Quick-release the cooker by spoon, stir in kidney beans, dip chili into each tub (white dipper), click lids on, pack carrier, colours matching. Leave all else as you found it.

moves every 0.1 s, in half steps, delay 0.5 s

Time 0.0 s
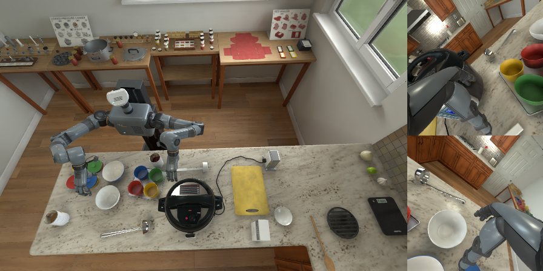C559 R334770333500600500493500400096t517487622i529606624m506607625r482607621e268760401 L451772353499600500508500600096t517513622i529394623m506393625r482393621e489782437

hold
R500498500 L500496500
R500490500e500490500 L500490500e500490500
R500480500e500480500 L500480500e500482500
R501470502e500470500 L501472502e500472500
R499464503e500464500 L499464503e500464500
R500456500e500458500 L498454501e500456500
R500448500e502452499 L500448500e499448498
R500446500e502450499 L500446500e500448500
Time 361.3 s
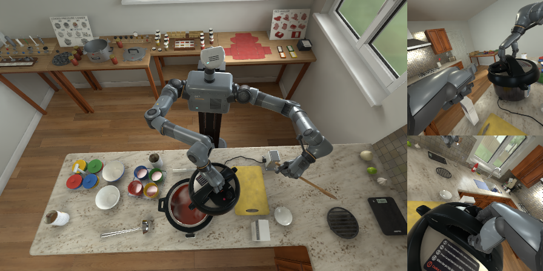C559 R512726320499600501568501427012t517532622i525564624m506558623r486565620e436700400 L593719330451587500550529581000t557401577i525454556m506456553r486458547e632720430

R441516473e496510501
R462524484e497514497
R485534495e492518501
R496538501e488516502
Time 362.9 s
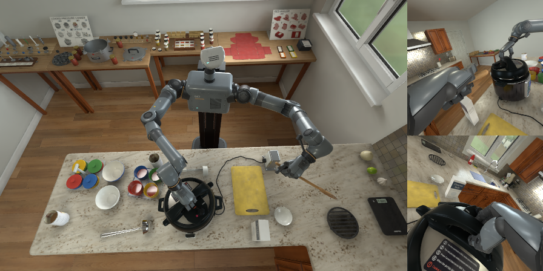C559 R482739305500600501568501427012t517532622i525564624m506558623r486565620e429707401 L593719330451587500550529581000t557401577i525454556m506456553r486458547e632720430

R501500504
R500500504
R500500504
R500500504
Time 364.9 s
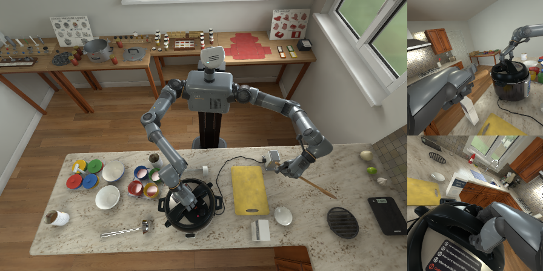C559 R482746305500600500568500427008t516535621i525562623m506557623r486563620e428710402 L593719330451587500550529581000t557401577i525454556m506456553r486458547e632720430

Rt506528488r500496499
hold
hold
hold
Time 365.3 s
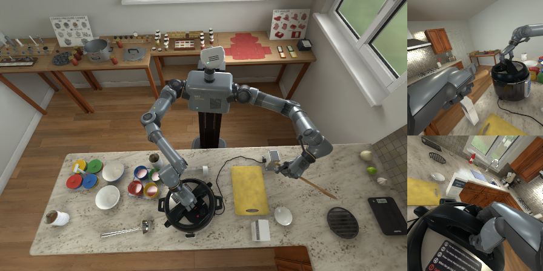C559 R482746305500600501568500427008t515535621i525562623m506557624r486563620e428710402 L593719330451587500550529581000t557401577i525454556m506456553r486458547e632720430

R501490504497512499500
R501490504497524499500
R501490504497530499500t506528488r500495498
R503488503497530499500
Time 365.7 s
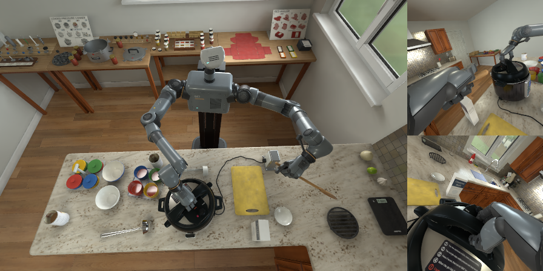C559 R482746305500600501568501427008t516534622i525562623m506557624r486563620e428710402 L593719330451587500550529581000t557401577i525454556m506456553r486458547e632720430

R501490502498530501500
R501490502498528501500
R503490501498528501500
R503490503497530499500
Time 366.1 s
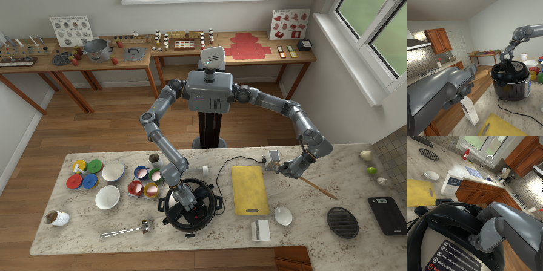C559 R482746305500600500559500420008t516534622i525562623m506556624r486563620e426710402 L593719330451587500550529581000t557401577i525454556m506456553r486458547e632720430

R501490504497530499500
R501490504500530500500e504490500
R501490504500530500500e509490496
R501490504498528501500e509488496
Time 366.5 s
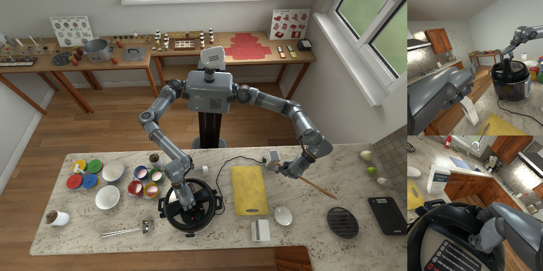C559 R482746304500600500540500408008t517534622i525562623m506556623r486562619e425709403 L593719330451587500550529581000t557401577i525454556m506456553r486458547e632720430

R501490502498528501500
R501488502497528499500
R500490504497518499500
R500490504498506501500
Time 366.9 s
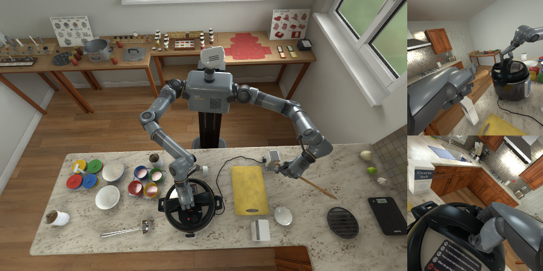C559 R482745304500600500518500402008t517534622i525562623m506556623r486562619e426708403 L592719330451587500550529581000t557401577i525454556m506456553r486458547e632720430

hold
hold
hold
R501498504t503522492i499485495m500495498r500498499 L466490513503506507500
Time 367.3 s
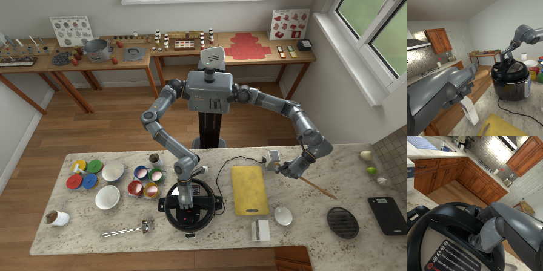C559 R482745304501600500498500400008t517534622i525562623m506556623r486562619e428707402 L593719330451587500550529581000t557401577i525454556m506456553r486458547e632720430

R501492504t501507498i500495499m500498499r500499500 L431482522506514515500
R500458504500500500500t500499500i500501500m500501500r500501500 L416480526507516519500
R497418503r500501500 L415480524507516519500i500499500m500499500r500499502
R497390503t500502499i500501500m500501500r500500499 L416480526507516519500e488514479
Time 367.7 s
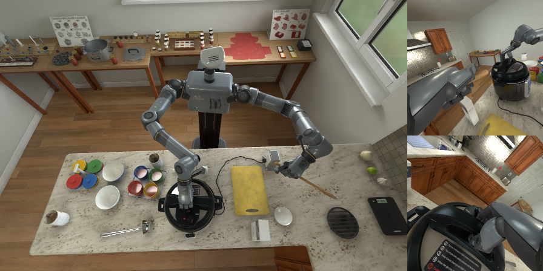C559 R482745304500600500497500400008t517534622i525562623m506556623r486561619e428707402 L592719330451587500550529581000t557401577i525454556m506456553r486458547e632720430

R499372513495498498500t500509498i500497499m500495497r500496498 L418476531507518519500e488510479
R496414534498494490500t501507498i500502500m500500498r500502500 L419474539507516519500i500499500m500499501r500499501
R492452535499490481500t500498500i500504500m500508500r500505501 L417480529507516519500
R483470530499486475500t500489501i501510501m500514501r499511501e440496529 L415484517509514518500
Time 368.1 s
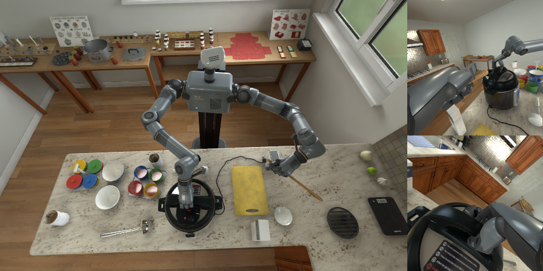C559 R482744304500600502497502400019t517527623i525566624m506559625r486566621e428707402 L578716333442581509555531578000t557401577i525454556m506456553r486458547e630723428

R483482534501484470500t500494502i500505501m500507501r500505501e434508534 L414486516511514517500r500499501
R485480544500482466500t500491501i501508500m500508500r499508501e434518536 L418484527511512517500
R489476551498482467500t500496500i500503500m500503500r500503500 L422478538511512517500
R490472553496484467500t500492500i501507500m500508500r499507500 L424478542513512517500i500498499m500498499r500499495
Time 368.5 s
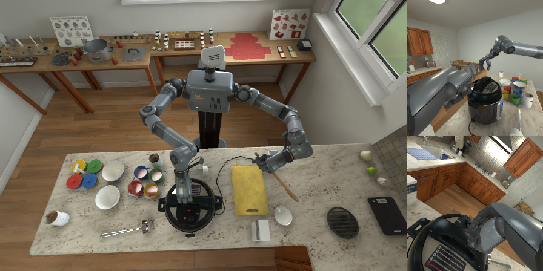C559 R482723308506600499500499400016t517530622i525566624m506560624r486565620e429699403 L561711340433572521560534573000t557401577i525454557m506456554r486458550e628726423

R491474548496484467500t500495500i500504500r500504500 L425480539513510517500
R490480542494482468500i500501500m500504500r500502500 L424484537515510516500i500499500m500499500r500499501e487514488
R490482540494482466500i500499500 L422484536515510518500r500499501e486510486
R490480540494484466500 L421482539513510518500
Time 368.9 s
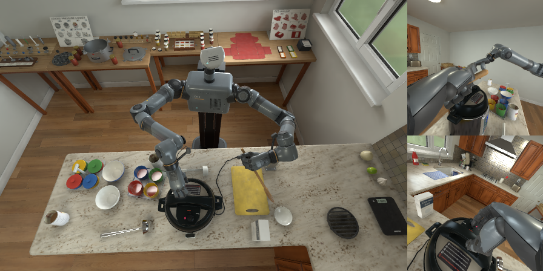C559 R480718315528596500512496401036t517521624i526575625m506572624r485575621e415701410 L542708345428560533562536569000t557401577i525454557m506456554r486458551e624729418

R489480545494484466500 L422482542513510517500r500499501
R488482547492482467500 L424482542513510517500m500499501
R485486546492482469500 L423484540511510517500
R483488545492482469500 L422484538511510517500r500499501
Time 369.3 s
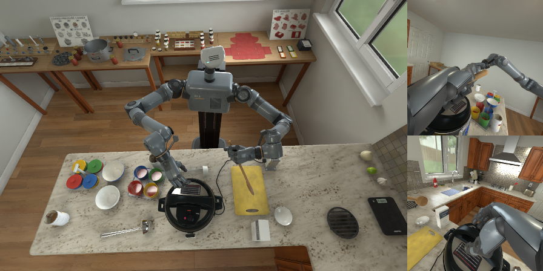C559 R479712326550586500522487403047t517515624i526579625m506578625r485579621e404706418 L526703354424547545564537568000t557401577i525454557m506456554r486458550e621733415

R481492546492482469500e475536542 L421486539512510519500i500499498m500499498r500500498e465516475
R478496549490482467500 L421486541512510519500r500500494e463516476
R477496552490482467500 L422484542510510520500i500499500m500499500r500500499e458518473
R475498552492482469500 L421486541509510518500
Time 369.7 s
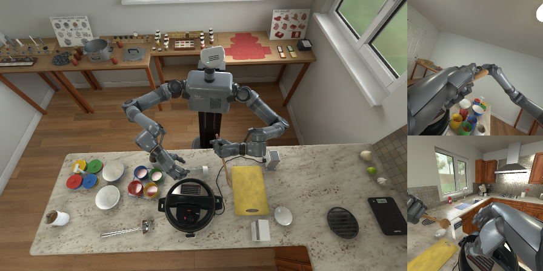C559 R478707336570572503530475408047t517515624i526578625m506578625r485579621e396712427 L509699363423532555564538566000t557401577i525454558m506456555r486458552e616736410

R477498547493482471500 L427486538508510516500i500499499m500498499r500499498
R485500529495488482500 L455492523506506511500i500499500m500499500r500499500
L486498508
Li500499499m500499499r500499498
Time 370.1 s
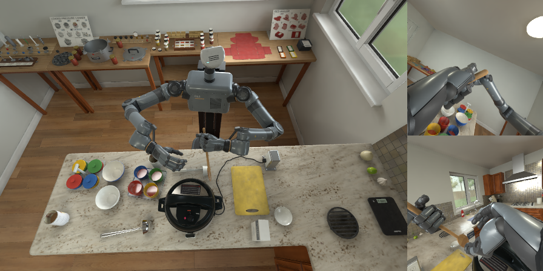C559 R475705346584554508533461414047t517515624i526578625m506578625r485579621e390720437 L492695372425517564564542565000t557401577i525454557m506456554r486458549e608740405

Li500499498m500498498r500499496
hold
R498500501499500498500
L494500500
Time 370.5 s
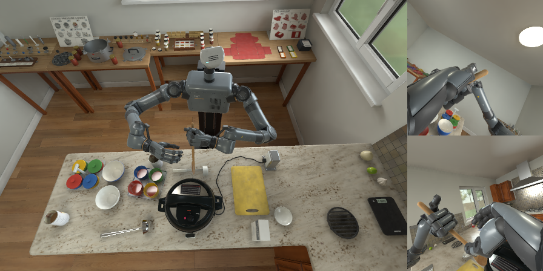C559 R470703355591540514534451420047t517515624i526578625m506578625r485579621e389732443 L479692379428506569564544563000t557401577i525454557m506456554r486458550e598744399

hold
hold
hold
R526508505t500501500r500499500
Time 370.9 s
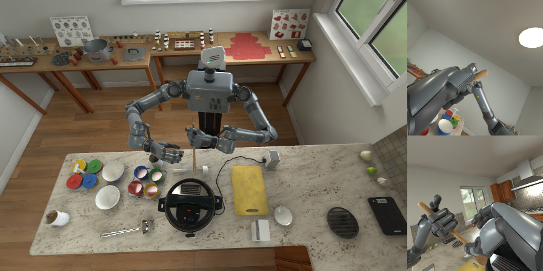C559 R472703355590540515535452420047t517515624i526578625m506578625r485579621e389732442 L480692379427506569563545563000t557401577i525454557m506456553r486458547e599744400

R547518510t500502500i500498500m500498500r500498500
R551520511t500505500m500499500e501496497
R548518509t500502500i500498500m500498500r500498500
R543518507t500503500i500498500
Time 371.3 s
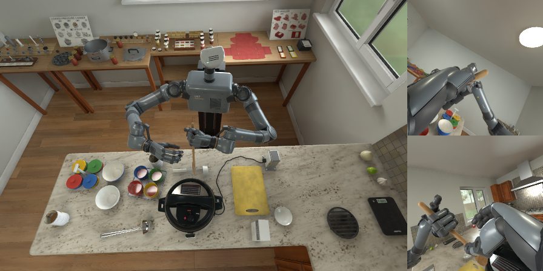C559 R471703355591539515534451420047t517515624i526578625m506578625r485579621e389732442 L479692379427506569563544563000t557401577i525454556m506456553r486458547e598744399

R534516506t500499500i500499500 L500500500
R519508504
Rt500499500
hold
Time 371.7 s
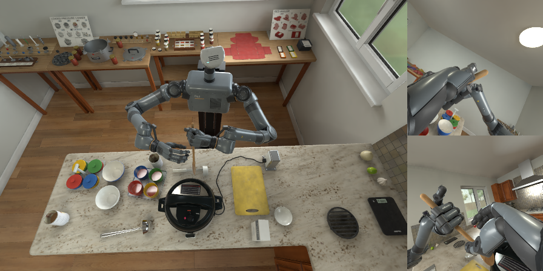C559 R480707356591539515534451420043t517518624i526577625m506577625r485577621e390733442 L479692379427506569563545563000t557401577i525454556m506456553r486458547e598744399

Rt500502500i500497500m500497500r500497500
Rt500505500i500495500m500495500r500495500
Ri500495500m500495500r500495500
Rt500504500i500495500m500495500r500495500
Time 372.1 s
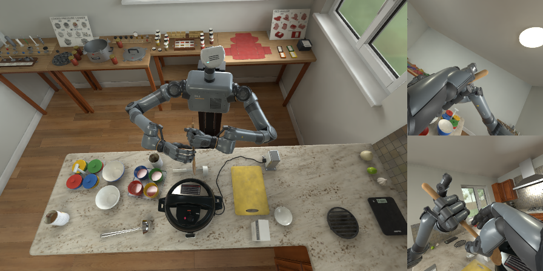C559 R486710357591539515534451420042t517518624i526576625m506576625r485576621e390733441 L480692379427506569563544563000t557401577i525454556m506456553r486458547e598744400

Rt500504500i500495500m500495500r500495500
Rt500504500i500495500m500495500r500495500
Rt500504500i500495500m500495500r500495500
Rt500504500i500495500m500495500r500495500
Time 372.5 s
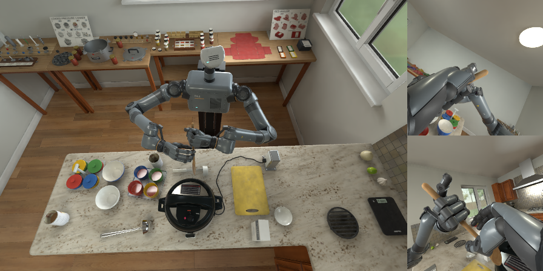C559 R486710357591539515534451420035t517521624i526572625m506572625r485573621e390733441 L479692379427506569563544563000t557401577i525454556m506456553r486458547e598744399

Rt500504500i499495500m500495500r500495500
Rt500505500i500499500m500495500r500495500 Li500499500m500499501r500499502
Rt500505500m500495500r500495500 Lm500499500
Rt500505500m500495500r500495500 Lt503501501r500499501
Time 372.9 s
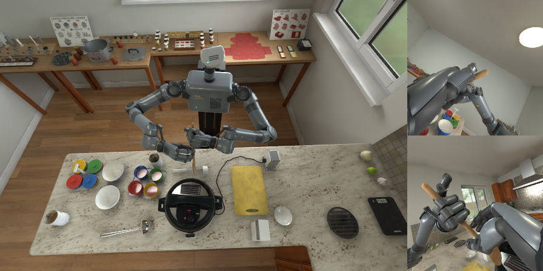C559 R486710357591539515534451420024t517525624i525566625m506566625r486566621e390733441 L479692379427506569563544563000t557401577i525454556m506456553r486458547e598744399

R503500501t500505500m500500499r500495500 Lt505502501m500499500r500499500
Rt500505500m500501500r500495500 Lt507503502i500498499m500497499r500499498
Rt500505500m500502500r500495500 Lt507503502r500498497
Rt500505500
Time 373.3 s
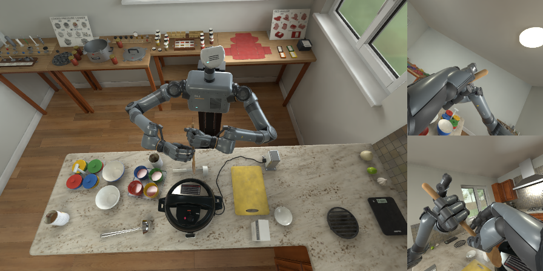C559 R486710357591539515534451420014t517530624i525563625m506560625r486560621e390733441 L479692379427506569563544563000t557401577i525454557m506456553r486458549e598744400

Rt500503499i500497499m500498499r500502500
Rt500505498i500495499m500496499
hold
Rt501506498i500495499m500497499r500499500 Lm500498500
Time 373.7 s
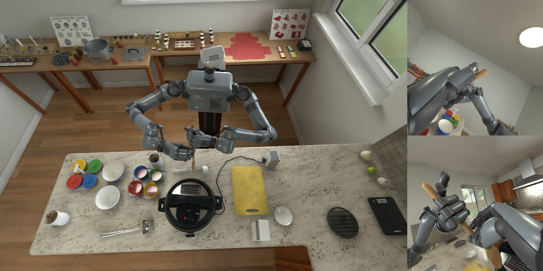C559 R486710357591539515534451420009t517536624i525563625m506559625r487554621e390733441 L480692379427506568563544563000t563403579i525454557m506456553r486458549e598744400

Rr500499500 Li500499499m500499500r500499501
hold
Li500498499m500497500r500498499
Lr500498498
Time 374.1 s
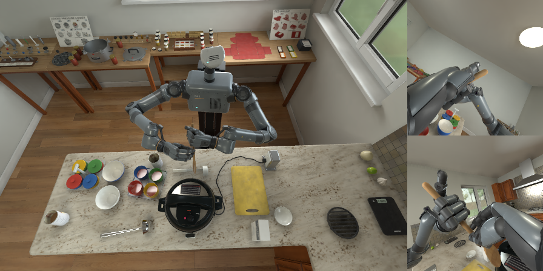C559 R486710357591539515534451420005t517539623i525562625m506558624r487555621e390733441 L479692379427506568563544563000t566405579i525454557m506456553r486458547e598744400

hold
R500502500t501504499
R499504498
hold
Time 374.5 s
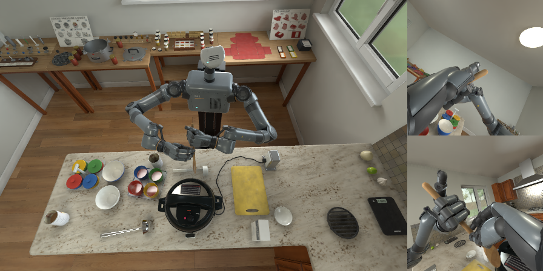C559 R486710357591539515534451420003t517539623i525561625m506558624r487554621e390733441 L480692379427506568563544563000t566405579i525454557m506456553r486458548e598744400

hold
hold
R503500501t500502499i500498499
Rt500499500i500501500m500501500
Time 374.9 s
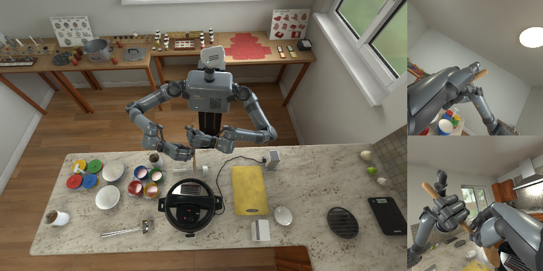C559 R486710357591539515534451420003t517540623i525561625m506558624r487554621e390733441 L480692379427506568563544564000t566405579i525454557m506456553r486458547e599744400

Rr500501500
Rt500498500i500502500m500502500r500502500
Rt500497500i500502500m500503500r500503500
Rt500497500i500503500m500504500r500503500
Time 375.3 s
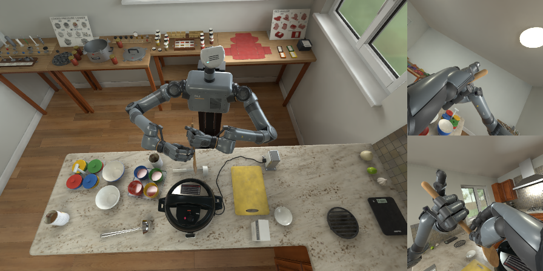C559 R486710357591539515534451420001t517541623i525560624m506557624r487554621e390733441 L480692379427506568563544564000t566405579i525454557m506456553r486458547e599744400

Rt500490500i501508500m500507500r499509500
Rr499509500
Rt500492501i500503501m500504501r499508500 Lm500498499
Ri500498500 Li500499499
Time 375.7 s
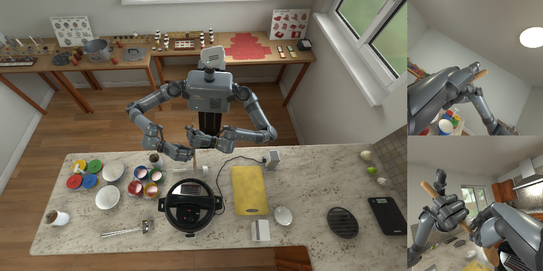C559 R486710357591539515534451420005t517539623i525562624m506559624r487555621e390733441 L480692379427506568563544564000t566405580i525454557m506456553r486458547e599744400

R504502500
R513506499 Lm500498500
R518508497
R513504499
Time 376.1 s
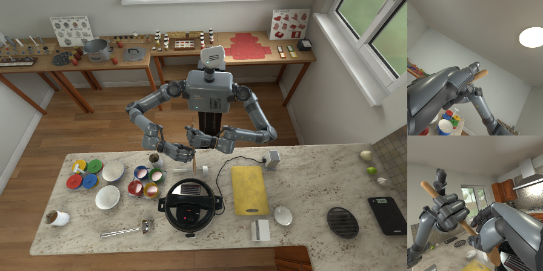C559 R486710357591539515534451420021t517530623i526569624m506566624r486564621e390733441 L479692379427506568563544563000t566405580i525454557m506456553r486458547e598744399

R504500500
hold
Rt500506500i500496500m500495500r500495500
Rm500494500
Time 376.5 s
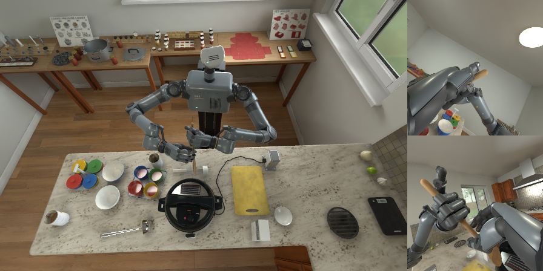C559 R488711357591539515534451420023t517527624i525567624m506567625r486567621e390733440 L479692379427506569563545563000t566405580i525454557m506456553r486458547e598744399

Rt500506500i500496500m500494500r500495500
Rt500505500i500496500m500494500r500495500
Rt500505500i500496500m500494500r500495500
Rt500505499i500495500m500499499r500494500 Lm500499501r500499501
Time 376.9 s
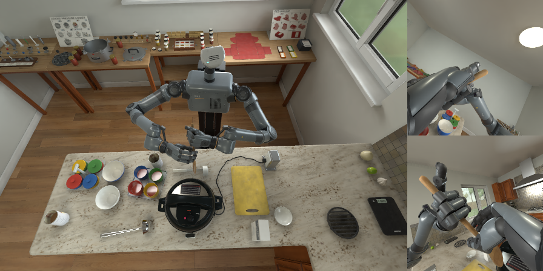C559 R489711357591539515534451420023t517527624i525567624m506567625r486567621e391733440 L480692379427506569563544563000t566405580i525454557m506456553r486458547e598744399

Rt500500499i500495500r500494500 Li500499500m500499500
Ri500495500m500500499r500499500
Ri500495500
Rt500502500i500497500r500498499 Lr500499500
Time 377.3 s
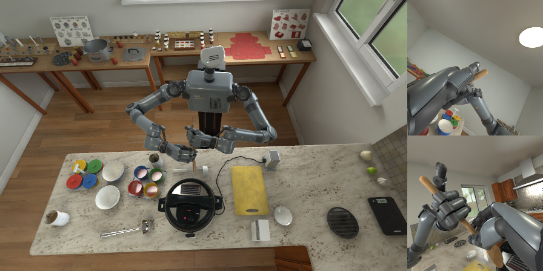C559 R489711357591539515534451420009t517535624i525561625m506559625r486560621e391733440 L480692379427506569563544563000t566405580i525454557m506456553r486458547e598744399

Rt501508498i500497498m500498499 Li500498498m500497499r500498497
Rt501514496i500494497m500497499r500497499
Rt502517494i499493496m500496498r500497499
Rt501515495
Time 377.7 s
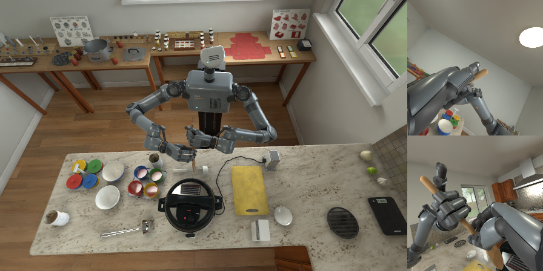C559 R489711357591539515534451420007t517534624i524556625m506559624r487556622e391733440 L479692379427506569563544563000t566405580i525454558m506456554r486458549e598744400

Rr500496498 Li500499499m500498500r500499499
hold
Ri499494498m500497499
Rr500497499 Li500500499m500500499r500500501
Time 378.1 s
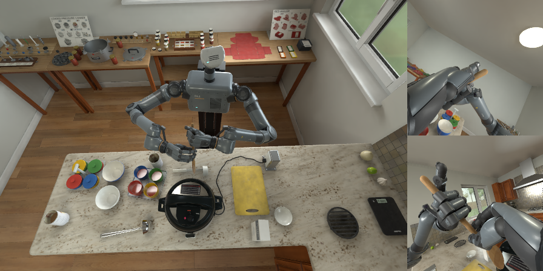C559 R489711357591539515534451420004t517536623i524554624m506558624r487556621e391733440 L479692379428506569563544563000t566405580i525454557m506456553r486458547e598744399

Li499501516m500501519r501503518
Li500486538m500487544r500492541
Li502467544m500460553r498462554
Rt502509497i500495499m500499500 Li502465529m500458536r497456539
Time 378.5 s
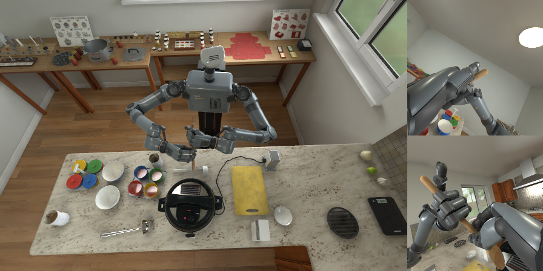C559 R489711357591540515534451420003t517536623i524554623m506557624r487556621e391733440 L479692379428506569564545563000t566405580i525454557m506456553r486458547e598744399

Rt502509497i500494498 Li502477509m500473513r498472513
Rm500499500 Li501490502m500489502r499490502
Rt501498502i500499501m500498502r500498501 Lm500496501
Rt501499502
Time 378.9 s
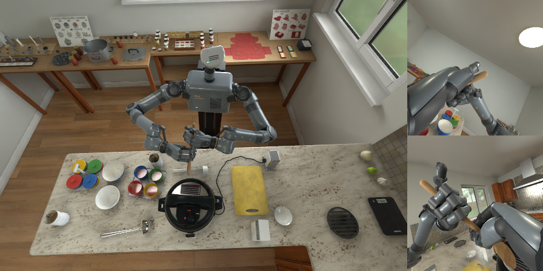C559 R489711357591539515534451420000t516542621i524552623m506555623r487554620e391733440 L480692379428506569564545563000t566405580i525451585m506454586r487459578e598744399

R500500500t501501501m500497501
R499504498t501504498i500497498m500500499r500496500
R499508496t502510496i499494497m500499498
R498510494t502514494i499492496m500498498
